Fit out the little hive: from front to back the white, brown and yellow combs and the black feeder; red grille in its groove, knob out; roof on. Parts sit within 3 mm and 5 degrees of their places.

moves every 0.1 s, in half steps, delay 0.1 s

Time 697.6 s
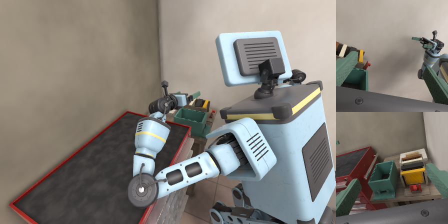C532 R641590490404519521523509597110e713653464 L527584431564507576575472440110e482617322

hold
B499502504
B495506513
B491512525
B486518538
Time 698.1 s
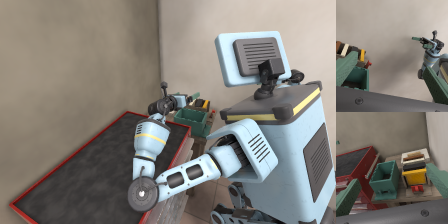C532 R636590488403519517519509598110e708653465 L524584425561508579577471443110e483617314

B482523549
B478527558
B476530564
B474532569
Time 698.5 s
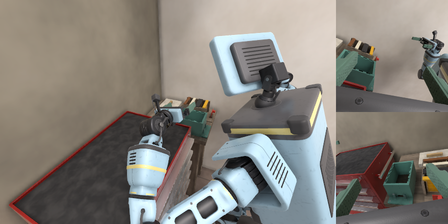C532 R613590474402519501502509600110e688653464 L513584393547507588586472457110e492617277

B473532572
B473532572
B474531568
B476529563
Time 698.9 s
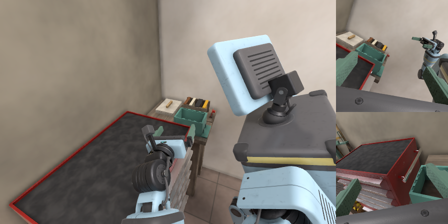C532 R588590452404519479481509598110e664653459 L508584350526507596593472477110e513617233

B479526557
B483522548
B487517538
B491511525
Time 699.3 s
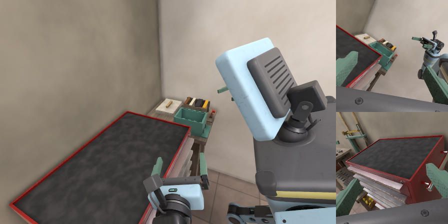C532 R573590433408519465466509594110e647653452 L510584321511507599595472491110e533617206

B495506513
hold
hold
hold
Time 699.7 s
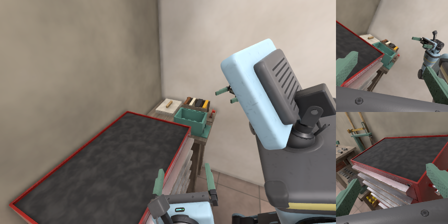C532 R572590431409519463464509593110e645653450 L511584317509507599596472493110e536617202

hold
hold
R496504513498508498460
R490510531495516493460
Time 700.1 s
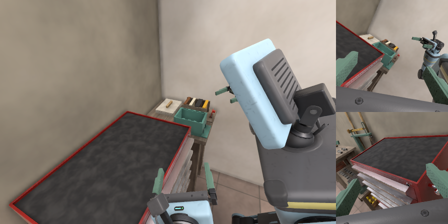C532 R571590432408519465466510594103e645653450 L511584317509507599596472493110e536617202

R488516547494526491460
R486520556492532490460
R485522560490534488462
R485522560490534488500
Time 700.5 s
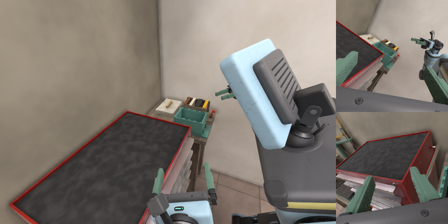C532 R568594444404525484489518598046e649652449 L511584317509507599596472493110e536617202

R487520561490534488500
R487520561490534488500
R487522561492534486500
R487522561492534486500
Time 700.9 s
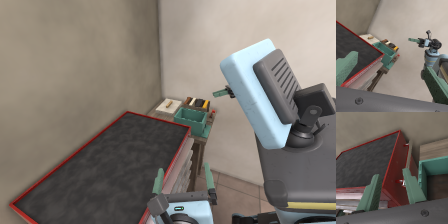C532 R565599457406533507516525595036e652649451 L511584317509507599596472493110e536617202

R487522561490536488500
R489522561490536488500
R489522559492534488500
R489522559490534488500
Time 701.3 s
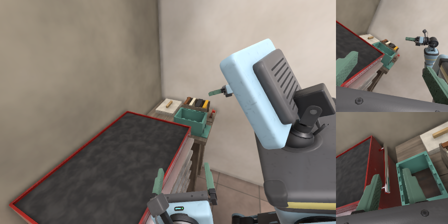C532 R563604471414543528542530586036e654644454 L511584317509507599596472493110e536617202

R491522559490534488500
R491522559492534488500
R492522557492534488500
R492522557490534488500
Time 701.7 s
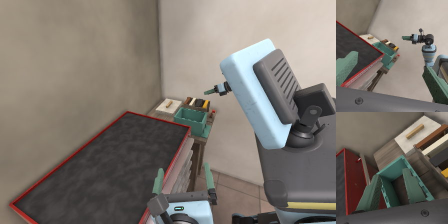C532 R561608484428552545565531569036e654636458 L511584317509507599596472493110e536617202

R492522557490534486500
R494522558490534486500
R494522556492534488500
R494522556492534488500
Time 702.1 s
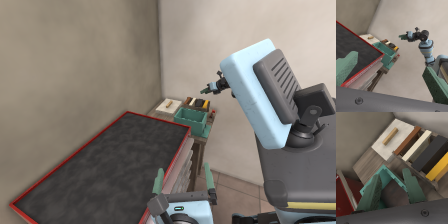C532 R559613497447562557583528547036e651625464 L511584317509507599596472493110e536617202

R494520556490534488500
R494520554490534488500
R494520554492536488500
R494520554492534488500
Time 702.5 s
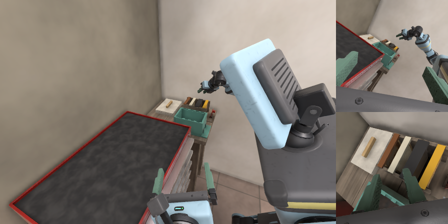C532 R558618508466570563594524525036e648613468 L511584317509507599596472493110e536617202

R494518554490534488500
R494518554490534488500
R495518552492534488500
R495520550490534488500
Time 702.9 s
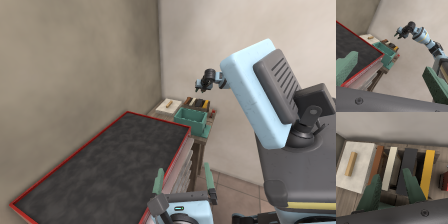C532 R557623521493578563599514494036e636588470 L511584317509507599596472493110e536617202

R495520550490532488500e422444494
R493522550492532490500
R493534550492532490500
R494546546492530488500
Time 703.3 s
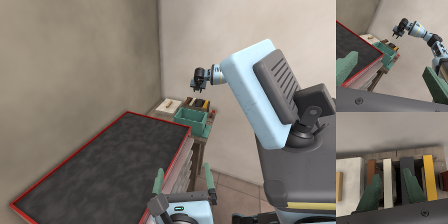C532 R556629532514582555595505468036e617578468 L511584317509507599596472493110e536617202

R495552530495522493500
R498550514498510498500
R501530506
R504508503500500500500
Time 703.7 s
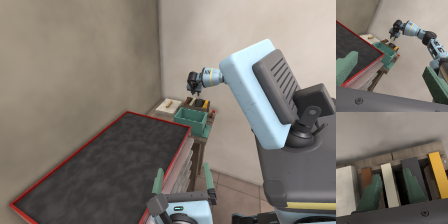C532 R555639537523583551591500459036e606580468 L511584317509508599596472493110e536617202

hold
R500500500
R498504500
R492518497
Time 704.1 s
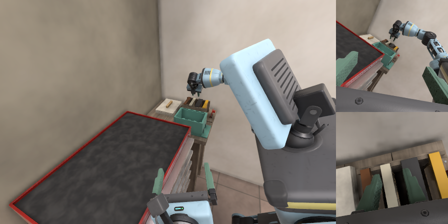C532 R555639537523583551591500459036e606580468 L511584317509507599596472493110e536617202

R483532493500498500500
R479544492
R481546495498498500500
R489540496
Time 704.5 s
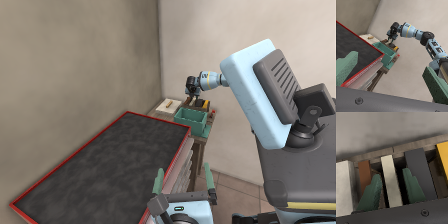C532 R551648535523583551592500460036e602583467 L511584317509507599596472493110e536617202

R496530499
R500516500
hold
hold
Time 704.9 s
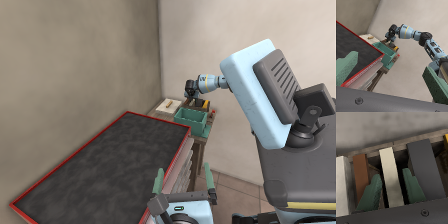C532 R550652535522583551592500460036e600585467 L511584317509507599596472493110e536617202

R500500500500500500464
hold
hold
hold
hold
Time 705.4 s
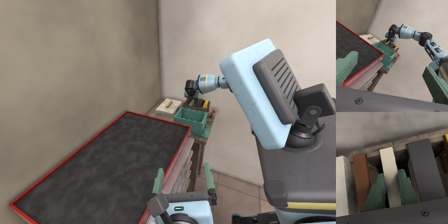C532 R550652535522583551592500460021e600585467 L511584317509507599596472493110e536617202

hold
R500480500
R500456500
R500430500
R500412498e515474497
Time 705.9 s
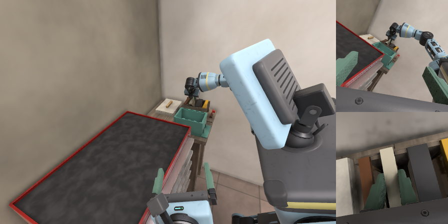C532 R550643535522583551592500460021e602581467 L511584317509507599596472493110e536617202

R500400498
R501402496
R501418472
R504440444
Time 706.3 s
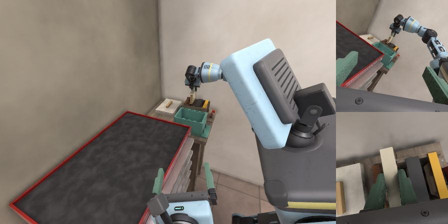C532 R550622532522583551592500460021e605574465 L511584317509507599596472493110e536617202

R510472421
R511498406500502502500
R510508400e544498506
R510510396e533504506
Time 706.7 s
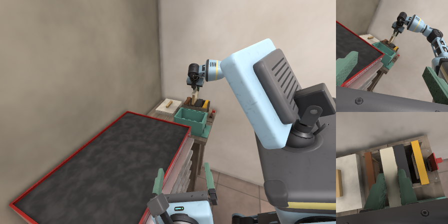C532 R552619513521583552592501460021e615570466 L511584317509507599596472493110e536617202

R510508396
R510508398498502500500
R508508400
R507508402e500476490
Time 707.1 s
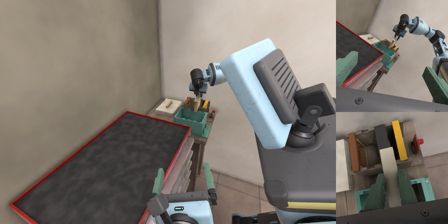C532 R554620490522583552591501459021e619569466 L511584317509507599596472493110e536617202

R508506420e496472487
R506504444e496476489
R503504472e495486493
R499504492
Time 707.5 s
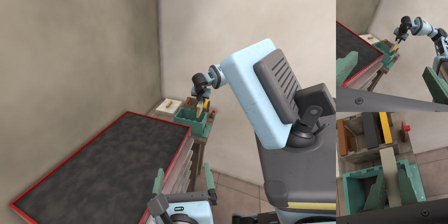C532 R556621478522583551591501459021e618564463 L511584317509507599596472493110e536617202

hold
hold
R506522501
R510550502498498500500
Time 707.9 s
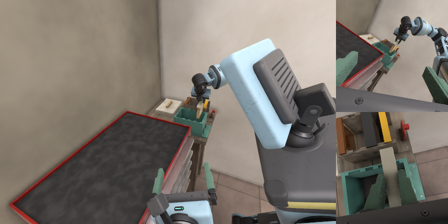C532 R555622478522583551591501459021e618564463 L511584317509507599596472493110e536617202

R508576503
R502588502
R500582500
R500566500
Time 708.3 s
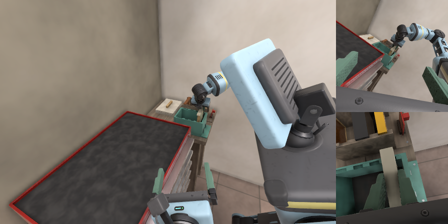C532 R557639478522583550592500460021e617569465 L511584317509507599596472493110e536617202

R500546500
R500526500
R500512498
hold
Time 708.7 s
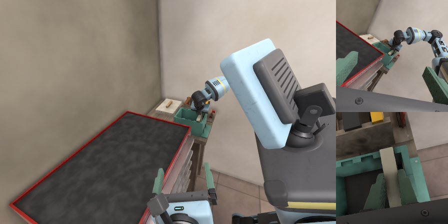C532 R557648478522584550592500460021e614572466 L511584317509507599596472493110e536617202

hold
hold
R500502500502498500500
R500504500
R500506500
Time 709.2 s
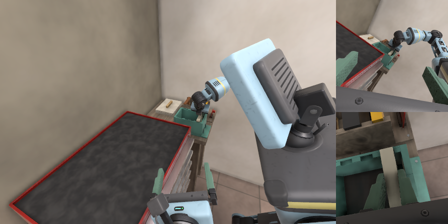C532 R557648478521583551592501461021e614572466 L511584317509507599596472493110e536617202

R500506500
R500506502
hold
R502502500
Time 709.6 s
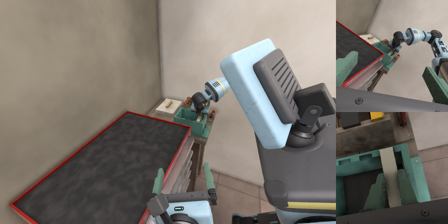C532 R557649478521583551592501461021e614573466 L511584317509507599596472493110e536617202

R502502498
R502504498
R500506500
hold
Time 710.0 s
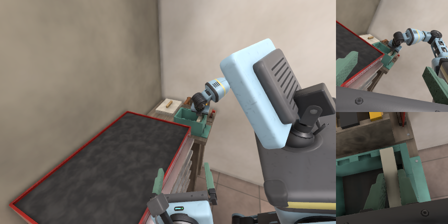C532 R557650478521583551592501460021e614573467 L511584317509507599596472493110e536617202

hold
hold
R500502500500500500510
R500496500500500500505
R502480500
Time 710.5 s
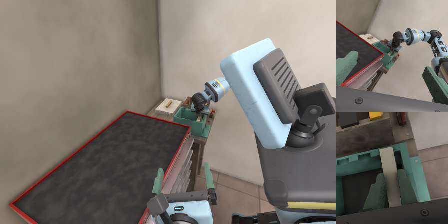C532 R556650478521583551592501460028e613573466 L511584317509507599596472493110e536617202

R502460500
R498442510e517488497
R492434525e517490497
R484454556
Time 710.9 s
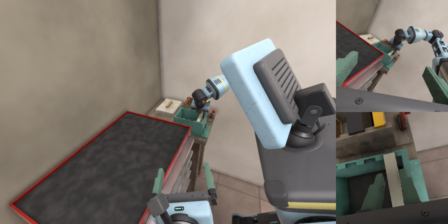C532 R557640480521583551592501461026e617571466 L511584317509507599596472493110e536617202

R475478583502500498510
R473496597
R470504598
R470504598
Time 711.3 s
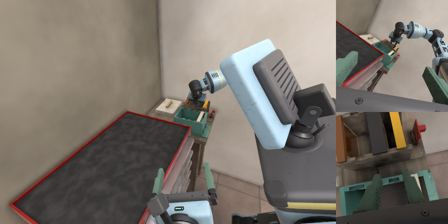C532 R552636498522583551592500460036e613571465 L511584317509507599596472493110e536617202

R470504598
R470504598
R470506598
R471506594504500501500
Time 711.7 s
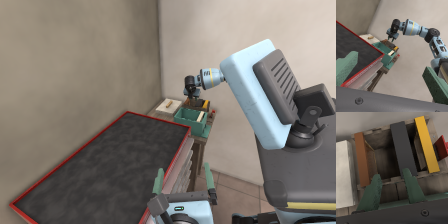C532 R545637520522583551592500460036e601574464 L511584317509507599596472493110e536617202

R472504587
R477502573
R482504556502498500500
R490504533
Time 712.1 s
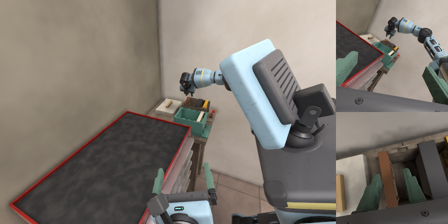C532 R541638536523583552591500460036e590580462 L511584317509508599596472493110e536617202

hold
R498500502
hold
hold
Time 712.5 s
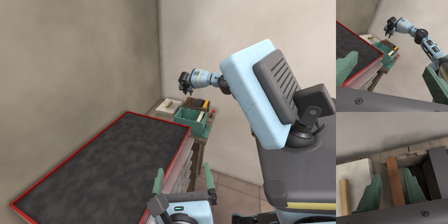C532 R540638540522582552592501460036e585584461 L511584317509507599596472493110e536617202

R500518500
R500538500
R500550500
R500550498
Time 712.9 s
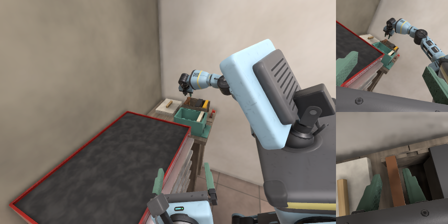C532 R540643540522582553592501460036e585587461 L511584317509507599596472493110e536617202

R500542498
R500530500
R498516500
hold
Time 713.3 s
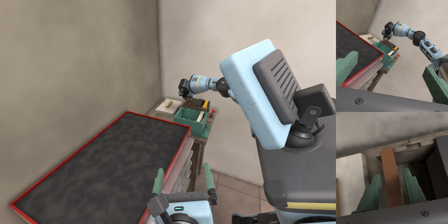C532 R540651540522582552592501460036e584590461 L511584317509507599596472493110e536617202

hold
R500498500500500500464
hold
R500500500
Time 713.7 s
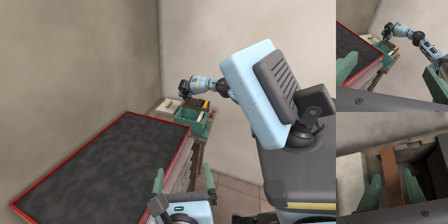C532 R540652540522582553592501460023e584590461 L511584317509507599596472493110e536617202

hold
hold
hold
R500480500
R500456500
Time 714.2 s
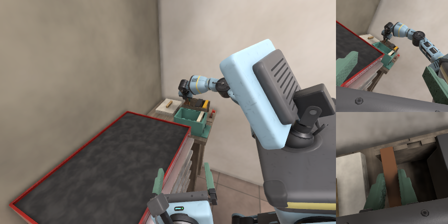C532 R540650540522582552592501460021e584589461 L511584317509507599596472493110e536617202

R500430500e508472499
R500412498e511468498
R500400498
R501400494
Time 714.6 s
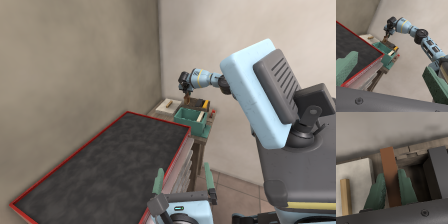C532 R539635539522582553592501460021e586584461 L511584317509507599596472493110e536617202

R503418472
R509442447
R513472429
R513494417498500500500
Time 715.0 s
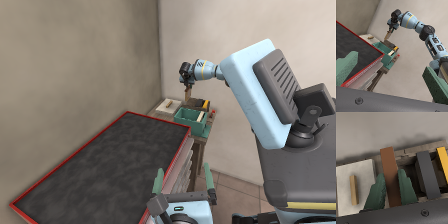C532 R541618529522582553592501461021e595570461 L511584317509507599596472493110e536617202

R514508409e555478510
R515510403e549484509
R514508399e542486505
R514508397
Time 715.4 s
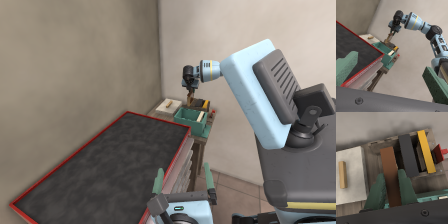C532 R543619511522582553592501461021e604566462 L511584317509507599596472493110e536617202

R514510397498502500500
R514508399
R511506415
R510506435
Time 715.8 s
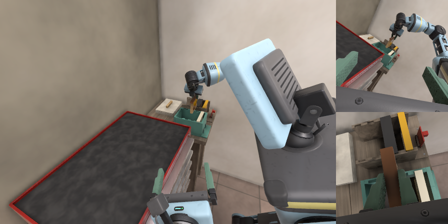C532 R547621487522582553592501461021e610562461 L511584317509507599596472493110e536617202

R505506460
R501502484
hold
hold
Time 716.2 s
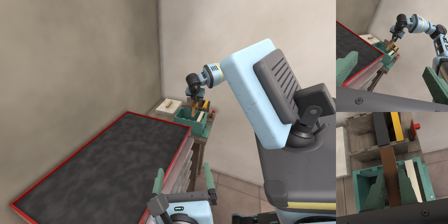C532 R547621482522582552592500460021e610561461 L511584317509507599596472493110e536617202

hold
R500504500
R500524500
R500548500
R500572500
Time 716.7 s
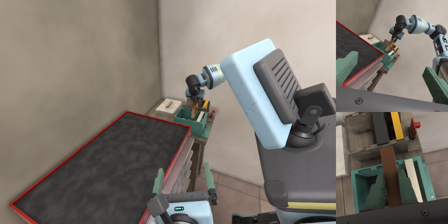C532 R547625482522582553592500460021e610562461 L511584317509507599596472493110e536617202

R500586500e485534514
R500582500
R500566500
R500544498
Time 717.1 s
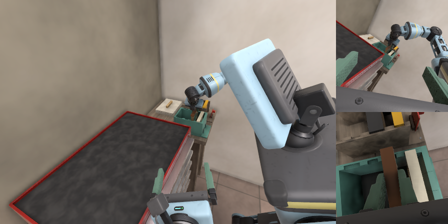C532 R547644482523582552592500460021e605569463 L511584317509508599596472493110e536617202

R500526498
R500512500
hold
hold
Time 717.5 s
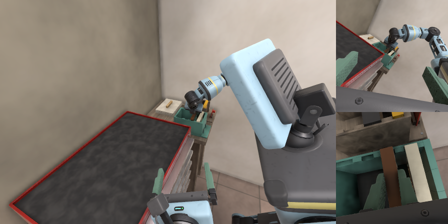C532 R547648482522582552592500460021e604570464 L511584317509507599596472493110e536617202

hold
R502502498500498500500
R502504498
R502506498
R500506500
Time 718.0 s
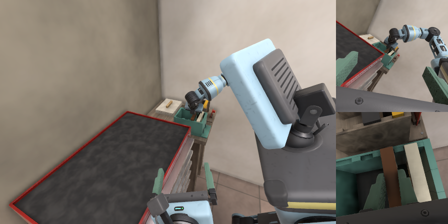C532 R548648482522582553592501461021e604571464 L511584317509507599596472493110e536617202

R500506502
R500504502
hold
R502502498
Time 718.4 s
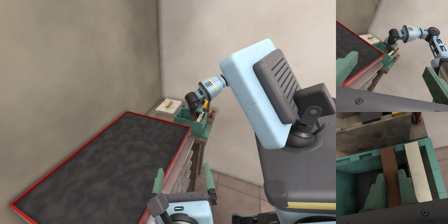C532 R547649482522582553592500461021e604571464 L511584317509507599596472493110e536617202

R502504498
R500506500
hold
hold
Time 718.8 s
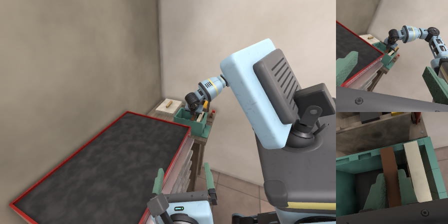C532 R548650482522582553592500461021e604571464 L511584317509507599596472493110e536617202

hold
R500502500498500500510
R500498500498500500509
R500482500
R502462500
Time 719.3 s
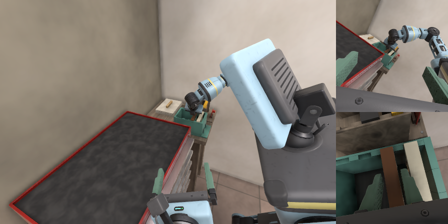C532 R548648482522582552592500461030e604570464 L511584317509507599596472493110e536617202

R507444507
R513434521
R528452546
R544478571498500502506e564524519
